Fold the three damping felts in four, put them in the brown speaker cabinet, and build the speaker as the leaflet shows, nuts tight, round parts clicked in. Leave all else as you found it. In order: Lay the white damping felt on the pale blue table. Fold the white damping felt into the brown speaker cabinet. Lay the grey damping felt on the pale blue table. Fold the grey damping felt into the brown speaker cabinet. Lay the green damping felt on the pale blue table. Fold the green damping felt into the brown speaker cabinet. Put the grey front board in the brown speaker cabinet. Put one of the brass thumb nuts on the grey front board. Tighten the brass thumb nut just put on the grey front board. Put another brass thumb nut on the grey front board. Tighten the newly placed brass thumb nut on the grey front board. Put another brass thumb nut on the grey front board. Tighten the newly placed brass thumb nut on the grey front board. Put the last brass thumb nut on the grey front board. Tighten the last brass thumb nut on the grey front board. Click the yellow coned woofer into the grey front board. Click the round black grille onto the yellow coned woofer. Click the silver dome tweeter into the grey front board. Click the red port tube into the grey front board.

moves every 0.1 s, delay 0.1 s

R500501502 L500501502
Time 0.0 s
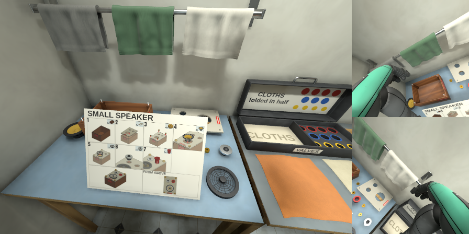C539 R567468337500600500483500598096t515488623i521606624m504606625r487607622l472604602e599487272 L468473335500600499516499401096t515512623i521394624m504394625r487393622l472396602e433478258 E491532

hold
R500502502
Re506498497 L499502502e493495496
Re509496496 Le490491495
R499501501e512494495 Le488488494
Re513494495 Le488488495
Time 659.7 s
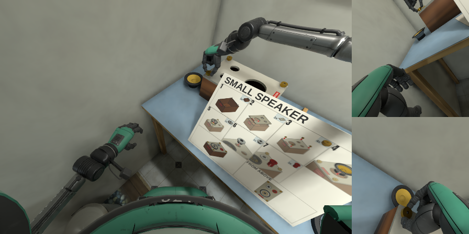C557 R539595377500600500436500576011t517528624i516563625m507545569r490542562l479540556e601534290 L460636312514591538467541415046t515483624i521423625m504423625r487423621l473421609e408587198 E500550

Rt499496500i501504500
Rt493498500i506502500
Rt486503500i512498500
Rt484506500i514494500
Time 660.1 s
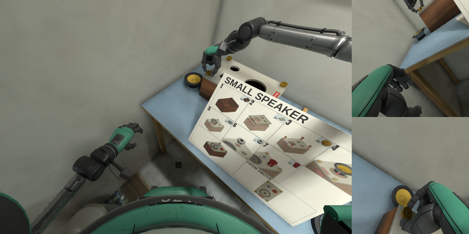C557 R539595377500600500436500576017t515524624i517567626m507545569r490542562l479540556e601534290 L460636312514591538467541415046t515483624i521423625m504423625r487423621l473421609e408587198 E500550

Rt489508499i510492499
Rt498509499i502491499
Rt506511499i496490498
Rt509511499i493489497
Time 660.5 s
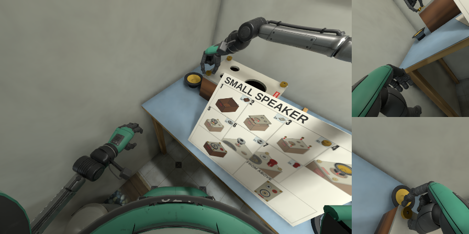C557 R539595377500600500436500576005t500532624i531559625m507545569r490542562l479540556e601534290 L460636312514591538467541415046t515483624i521423625m504423625r487423621l473421609e408587198 E500550

Rt510507500i495492498
Ri495493497
Rt510506499i495493497
Rt511507498i494493497
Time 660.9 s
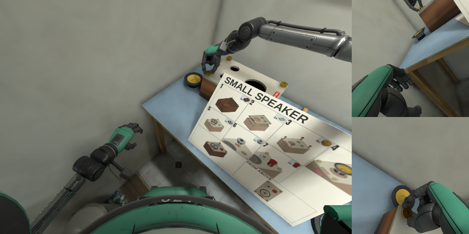C557 R539595377500600500436500576003t503533624i528557625m507545569r490542562l479540556e601534290 L460636312514591538467541415046t515483624i521423625m504423625r487423621l473421609e408587198 E500550

Rt512507497i494493496
Rt512508497i494492496
Rt511510497i494491496
Rt510511497i495490497
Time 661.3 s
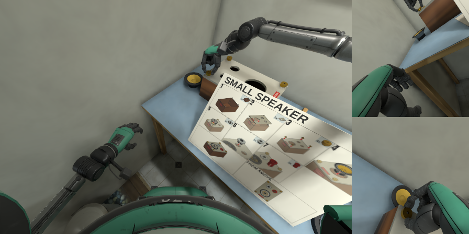C557 R539595377500600500436500576009t509530624i522561625m507545569r490542562l479540556e601534290 L460636312514591538467541415046t515483624i521423625m504423625r487423621l473421609e408587198 E500550

hold
Rt504499499i498501500
Rt502496500i499504500
Rt501495500
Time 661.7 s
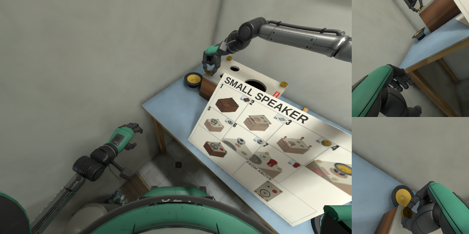C557 R539595377500600500436500576011t516528624i515563626m507545569r490542562l479540556e601534290 L460636312514591538467541415046t515483624i521423625m504423625r487423621l473421609e408587198 E500550

Rt496497500i504503500
Rt489500500i510500500
Rt485505500i515495500
Rt487507500i513493500
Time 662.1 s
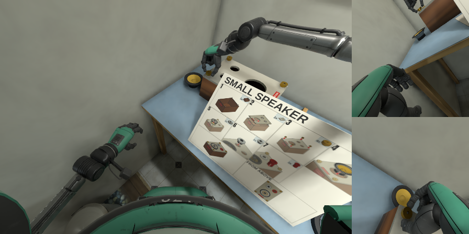C557 R539595377500600500436500576017t512524624i520567626m507545569r490542562l479540556e601534290 L460636312514591538467541415046t515483624i521423625m504423625r487423621l473421609e408587198 E500550

Rt494509499i505492499
Rt503510499i497490498
Rt508511499i493488497
Rt510507500i494491498
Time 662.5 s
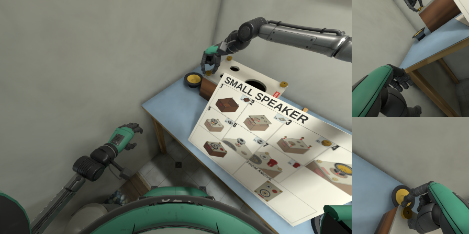C557 R539595377500600500436500576003t501533624i530557625m507545569r490542562l479540556e601534290 L460636312514591538467541415046t515483624i521423625m504423625r487423621l473421609e408587198 E500550

Ri495492497
Rt510507499i495493497
Rt510507498i494493496
Rt512507497i494493496
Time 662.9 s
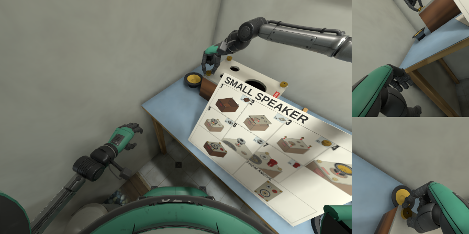C557 R539595377500600500436500576004t504533624i527558626m507545569r490542562l479540556e601534290 L460636312514591538467541415046t515483624i521423625m504423625r487423621l473421609e408587198 E500550

R499501499t512508497i494492496
Rt512509497i494491496
Rt511510497i494490497
Rt510512497
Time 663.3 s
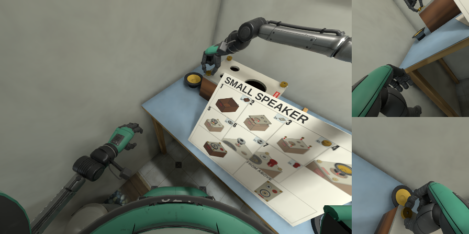C557 R539595377500600500436500576010t510529624i521562625m507545569r490542562l479540556e601534290 L460636312514591538467541415046t515483624i521423625m504423625r487423621l473421609e408587198 E500550

Rt505500500i497500500
Rt503498500i499502500
Rt502496500i500504500
Rt498497499i501503499
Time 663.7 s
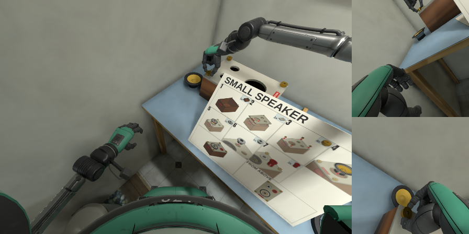C557 R539595377500600500436500576013t517527624i515564626m507545569r490542562l479540556e601534290 L460636312514591538467541415046t515483624i521423625m504423625r487423621l473421609e408587198 E500550

Rt491499500i507501500
Rt486503500i513497500
Rt485507500i514493500
Rt491508499i509492499
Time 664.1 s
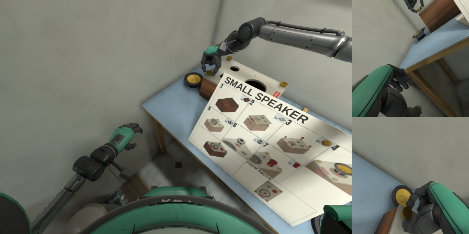C557 R539595377500600500436500576016t509525624i523566626m507545569r490542562l479540556e601534290 L460636312514591538467541415046t515483624i521423625m504423625r487423621l473421609e408587198 E500550

Rt500509500i501491499
Rt507511499i495489498
Rt509511499i493489497
Rt509507499i494492497
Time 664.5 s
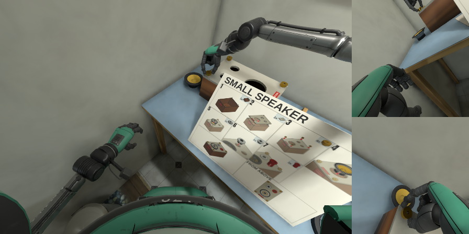C557 R539595377500600500436500577003t502533624i530557625m507545569r490542562l479540556e601534290 L460636312514591538467541415046t515483624i521423625m504423625r487423621l473421609e408587198 E500550

Rt509507499
Rt510507498i494492496
Rt511507498i493492496
Rt512508497i493492496
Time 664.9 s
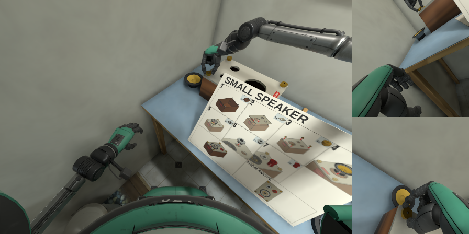C557 R539595377500600500436500576005t504532624i526559625m507545569r490542562l479540556e601534290 L460636312514591538467541415046t515483624i521423625m504423625r487423621l473421609e408587198 E500550

Rt513509497i494491496
Rt512510497i494490496
Rt511512497
hold
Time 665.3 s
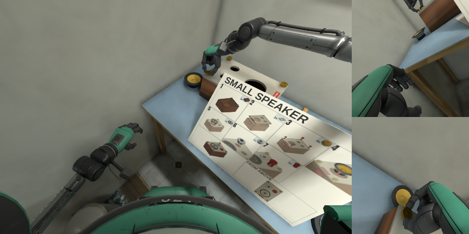C557 R539595377500600500436500576011t513528624i518563625m507545569r490542562l479540556e601534290 L460636312514591538467541415046t515483624i521423625m504423625r487423621l473421609e408587198 E500550

Rt504499500i499501500
Rt503496500i499504500
Rt502496500i499504500
Rt495498500i504502500
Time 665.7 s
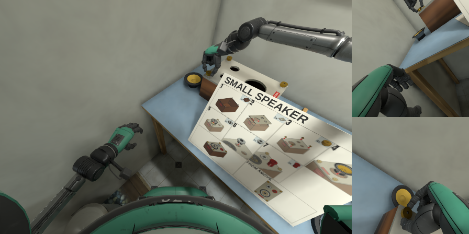C557 R539595377500600500435500576015t517525624i515566625m507545569r490542562l479540556e601535290 L460636312514591538467541415046t515483624i521423625m504423625r487423621l473421609e408587198 E500550

Rt488502500i511498500
Rt485506500i515494500
Rt488508500i511492500
Rt496508499i504492499
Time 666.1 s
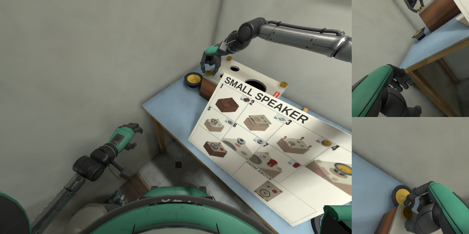C557 R539595377500600500436500576012t503527624i529563626m507545569r490542562l479540556e601534290 L460636312514591538467541415046t515483624i521423625m504423625r487423621l473421609e408587198 E500550

Rt504510499i496490498
Rt509511499i494489497
Rt510507500i494492498
Rt510506499
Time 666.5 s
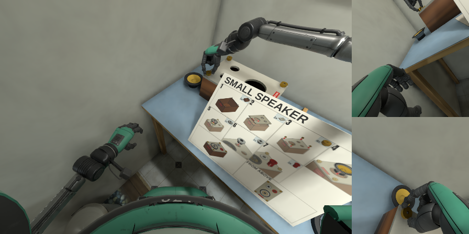C557 R539595377500600500436500576002t502534624i529556625m507545569r490542562l479540556e601534290 L460636312514591538467541415046t515483624i521423625m504423625r487423621l473421609e408587198 E500550

Rt510506499i494493497
Rt511507498i494493496
Rt513507498i494493496
R499501499500500500500t514508497i494492496
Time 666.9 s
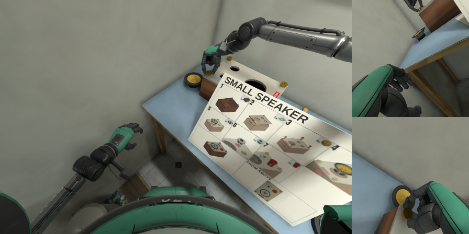C557 R539595377500600500435500576005t503532624i525559625m507545569r490542562l479540556e601535290 L460636312514591538467541415046t515483624i521423625m504423625r487423621l473421609e408587198 E500550

Rt515509498i494492497
R500500500t515510498i494491497
hold
Rt512499501i496501500
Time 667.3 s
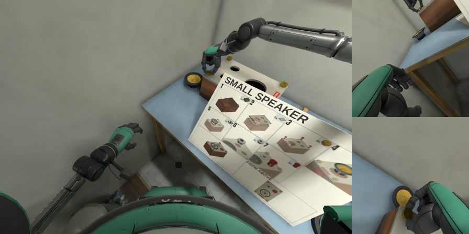C557 R539595377500600500435500576009t507529624i517562626m507545569r490542562l479540556e601535290 L460636312514591538467541415046t515483624i521423625m504423625r487423621l473421609e408587198 E500550

R498500497t509495500i499504500
Rt508494500i499505500
Rt500497500i502503500
Rt491500500i509500500
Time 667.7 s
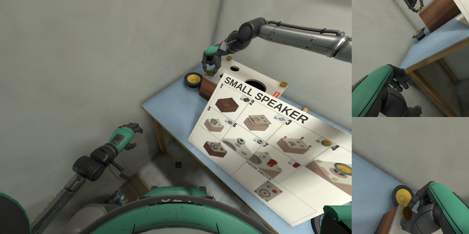C557 R539595377499600500435500576016t517524624i515566626m507545569r490542562l479540556e601535291 L460636312514591538467541415046t515483624i521423625m504423625r487423621l473421609e408587198 E500550

Rt485504500i514496500
Rt486507500i514493500
Rt493508499i507493499
Rt501510499i499491498
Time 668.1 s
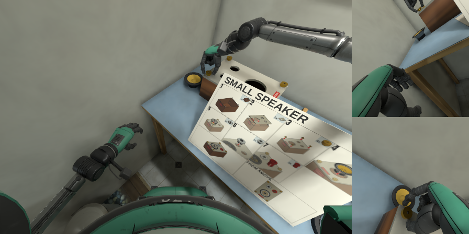C557 R539595377499600500435500576010t501529624i531562626m507545569r490542562l479540556e601535290 L460636312514591538467541415046t515483624i521423625m504423625r487423621l473421609e408587198 E500550

Rt507511499i493489497
Rt508510499i493489497
Rt509506500i495492498
Rt510506499i496493497
Rt511506499i495493497
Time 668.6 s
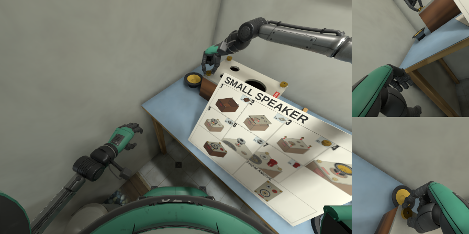C557 R539595377499600500435500576003t503533624i528557625m507545569r490542562l479540556e601535290 L460636312514591538467541415046t515483624i521423625m504423625r487423621l473421609e408587198 E500550

Rt512507498i494493496
Rt513507498i493493497
Rt514507498i493493497
Rt515508498i494492497
Rt516509498
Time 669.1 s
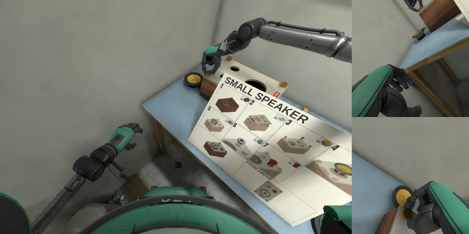C557 R539595377499600500435500576006t503532623i522560625m507545569r490542562l479540556e601535290 L460636312514591538467541415046t515483624i521423625m504423625r487423621l473421609e408587198 E500550

Ri497491497
Rt513506499i498494498
Rt510497500i498501499
Rt509493501i498506500
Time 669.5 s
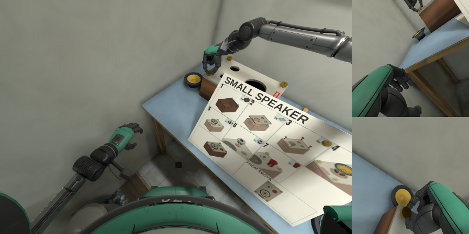C557 R539595377499600500435500576008t508531623i516562625m507545569r490542562l479540556e601535290 L460636312514591538467541415046t515483624i521423625m504423625r487423621l473421609e408587198 E500550

Ri499505500
Rt503497500
Rt500498500
Rt499499500i501500500
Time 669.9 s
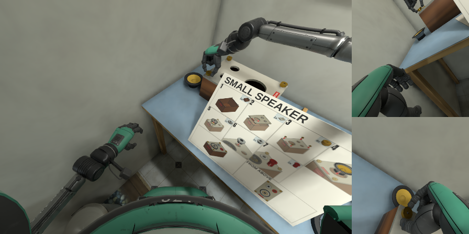C557 R539595377500600500435500576017t517524624i515567625m507545569r490542562l479540556e601535291 L460636312514591538467541415046t515483624i521423625m504423625r487423621l473421609e408587198 E500550

Rt500501500i500501500
Rt499501500m500500502r500499502l500499501
Rt498501500m499500502r500500502l500499503
Ri500501500m499500502l500499503
Rt499499501i500503500m500500502r500500502
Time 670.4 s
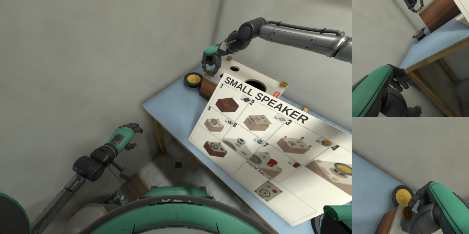C557 R539595377500600500435500576018t515524624i515568625m506545571r490542564l479539558e601535290 L460636312514591538467541415046t515483624i521423625m504423625r487423621l473421609e408587198 E500550

R499501499i500502500
Rt500499500m500499501r500499501
Rm500499501
R498501499r500499501
R498502499m500499501
hold
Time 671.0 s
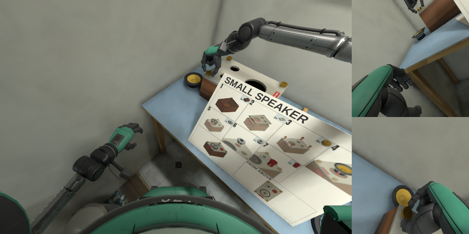C557 R539595377499600500435500576019t515523624i515570625m506544573r490541566l479539559e601535290 L460636312514591538467541415046t515483624i521423625m504423625r487423621l473421609e408587198 E500550

hold
R499501499
hold
R499501499
R499501499
hold
R499502498
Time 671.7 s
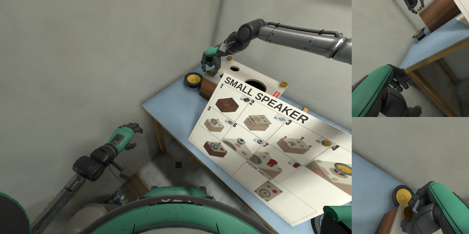C557 R539596377499600500435500576019t515523624i515570625m506544574r490540566l479539559e601535291 L460636312514591538467541415046t515483624i521423625m504423625r487423621l473421609e408587198 E500550

hold
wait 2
R499500499
R499499499
R499498499
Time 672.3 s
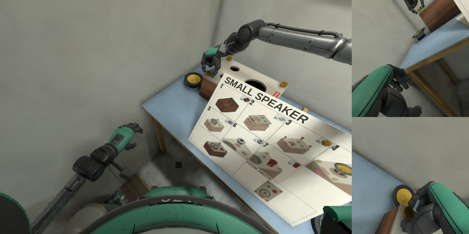C557 R539596376500600500435500576019t515523624i515570625m506544574r490540566l479539559e601535290 L460636312514591538467541415046t515483624i521423625m504423625r487423621l473421609e408587198 E500550

R499498499
R499498499
R499498499
hold
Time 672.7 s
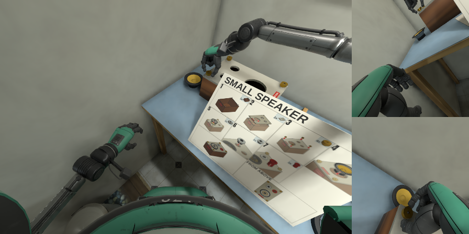C557 R539595377500600500435500576019t515523624i515570625m506544574r490540566l479539559e601535290 L460636312514591538467541415046t515483624i521423625m504423625r487423621l473421609e408587198 E500550

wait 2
Rt500504500i500495500
hold
Rt500504500i500495500
Rt500504500i500495500
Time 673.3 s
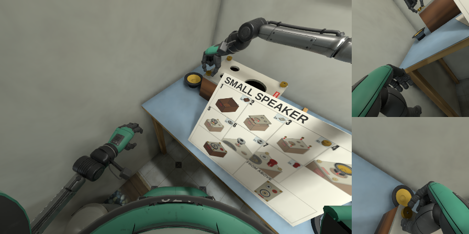C557 R539595377499600500435500576015t515526624i515567626m506543574r490540566l479539559e601535290 L460636312514591538467541415046t515483624i521423625m504423625r487423621l473421609e408587198 E500550

Ri500495500
Rt500499500i500498500
Rt501504499i501494498r500500499
Rt501509498i502490497m500500497r500500497l500500498
Rt501513497i502487496l501500497
Rm500500497r500500497
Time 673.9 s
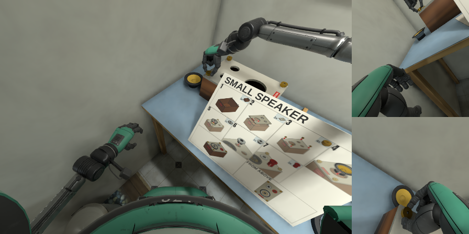C557 R539595377500600500435500576010t515528624i516563625m506543573r490540565l479539559e601535290 L460636312514591538467541415046t515483624i521423625m504423625r487423621l473421609e408587198 E500550

Rt501513497i502487496m500500497r500500497l501501497
Rm500500497
Rm500500497r499500497l500500498
Rm500500497r499500497l500500498
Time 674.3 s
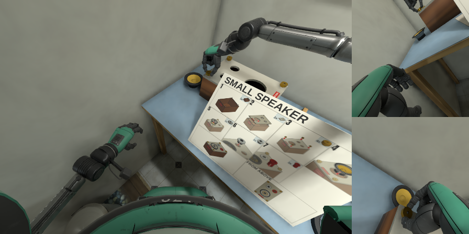C557 R539595377500600500435500576010t515529624i516563625m507544569r491540561l479540555e601535290 L460636312514591538467541415046t515483624i521423625m504423625r487423621l473421609e408587198 E500550

hold
Rm500500497r500501497l500501498
hold
hold
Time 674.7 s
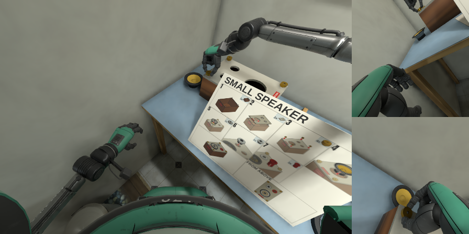C557 R539595377500600500435500576010t515529624i516563625m507544565r490540558l479540552e601535290 L460636312514591538467541415046t515483624i521423625m504423625r487423621l473421609e408587198 E500550

Rm500501498r500501499l500501499
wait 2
R498500499500503500500r500502499
R498500499500509500500
R498500499500514500500
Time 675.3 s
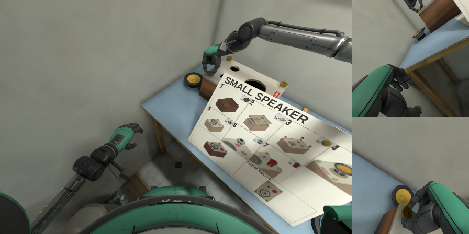C557 R539595377499600500437500577010t515529624i516563625m507545563r490542556l478542551e601535290 L460636312514591538467541415046t515483624i521423625m504423625r487423621l473421609e408587198 E500550

R498500499500516499500
R499500499500517499500
R499500499501517500500
R499500499501516500500t505513497i501487496
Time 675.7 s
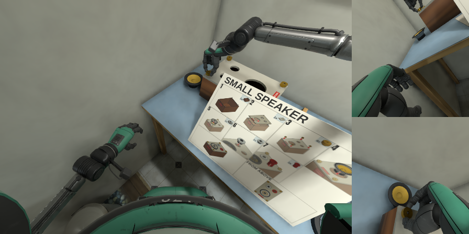C557 R539595377500600499454501589010t512529624i516563625m507545563r490543556l478542551e601533290 L460636312514591538467541415046t515483624i521423625m504423625r487423621l473421609e408587198 E500550

R499500499500516500500
R499500499500517500500t508513497
R499500499500494500500
Rt511513496i501488496
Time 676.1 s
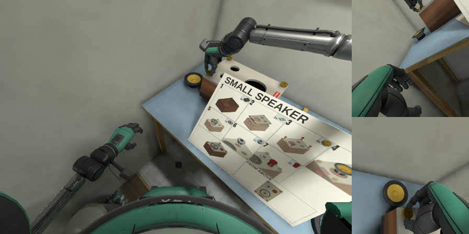C557 R539595376499600500476500597010t509529624i517562625m507545563r490543556l478542551e600532291 L460636312514591538467541415046t515483624i521423625m504423625r487423621l473421609e408587198 E500550

hold
hold
hold
R499500499500500500500t504507499i500494499
Rt500501500i500501500
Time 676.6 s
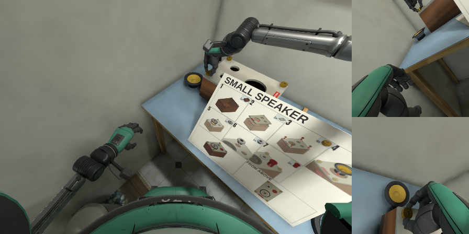C557 R539595377499600500465500594010t512528624i517562625m507545563r490543556l478542551e601532290 L460636312514591538467541415046t515483624i521423625m504423625r487423621l473421609e408587198 E500550

Rt500499500
Rt501499500i500502500
Rt501498500i500502500
Rt501497500i500502500
hold
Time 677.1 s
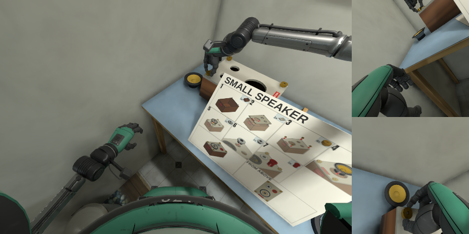C557 R539595377499600500465500594015t512525624i516565626m507545563r490543556l478542551e601532290 L460636312514591538467541415046t515483624i521423625m504423625r487423621l473421609e408587198 E500550

Rt501500500i499502500m500499504r500499502l500499502
Rt502501500i499502500m500500506r500498506l500499503
Rm500500506r500499504l501497504
Rr500497504l501499505
Rt501500501m500500502r500498504
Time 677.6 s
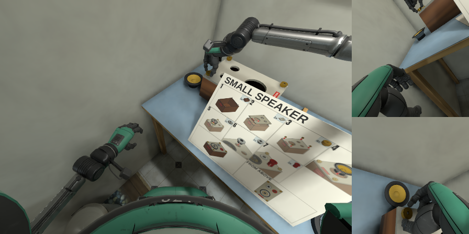C557 R539595377499600500465500594016t514525624i516568626m507544568r490541560l478540554e601532290 L460636312514591538467541415046t515483624i521423625m504423625r487423621l473421609e408587198 E500550

Rm500500502l500500503
Rt501500500
Rm499500502r500500502l500500502
R499500499500499500500m499500502r500501501
Rr500501501
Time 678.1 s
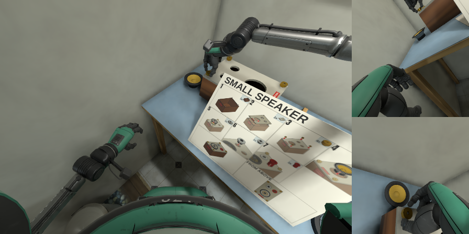C557 R539595377499600500465500594016t515525624i516568626m506544571r490539565l479539559e601532290 L460636312514591538467541415046t515483624i521423625m504423625r487423621l473421609e408587198 E500550

R499500499500499500500m500500502
hold
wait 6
Rt500505500i499494500
hold
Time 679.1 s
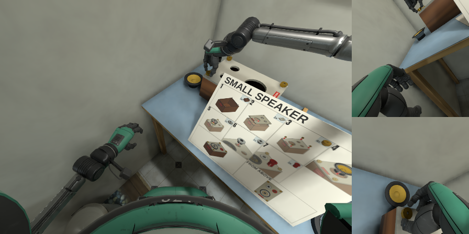C557 R539595377499600499463500593016t515525624i516568626m506544574r490540566l479539560e601532290 L460636312514591538467541415046t515483624i521423625m504423625r487423621l473421609e408587198 E500550

Rt501500500i500494500
R499501499t500502499
Rt500507499i501492498m500500499l500500499
Rt501512497i502488496m500500497r500500497l501500497
Rt501514496i502486495
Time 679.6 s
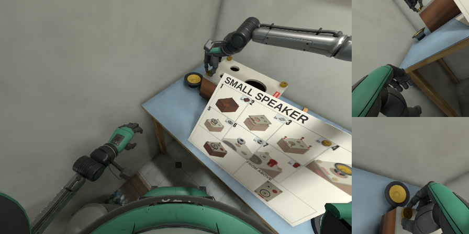C557 R539595377499600500463500593012t515527624i515563626m506544573r490540565l478539559e601533290 L460636312514591538467541415046t515483624i521423625m504423625r487423621l473421609e408587198 E500550

Rm500500497r500500497l501500497
Rt502513497m500500497r500500497l500500498
Rm500500497l500500498
Rm500500497r500500497l500500498
hold
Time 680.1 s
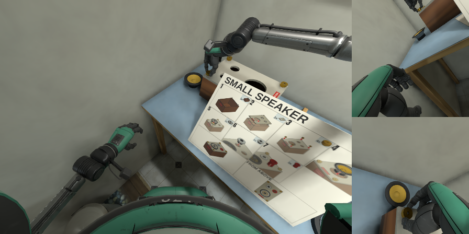C557 R539595377499600499463500593011t514528624i515562625m506544569r491540561l479540555e601533290 L460636312514591538467541415046t515483624i521423625m504423625r487423621l473421609e408587198 E500550

Rm500500497r499500497l500501498
hold
Rm500500497r500501498l500501498
hold
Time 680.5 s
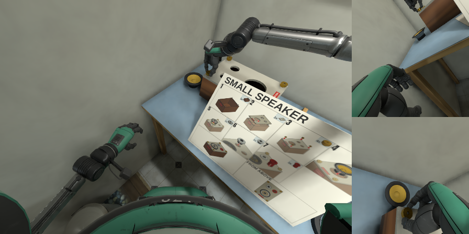C557 R539595377499600499463500593011t514528624i515563625m506544565r490540557l478541553e601533290 L460636312514591538467541415046t515483624i521423625m504423625r487423621l473421609e408587198 E500550

Rm500501498r500501499l500501498
hold
hold
Rr500502499
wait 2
R500500499500502500500
R500500499500507500500
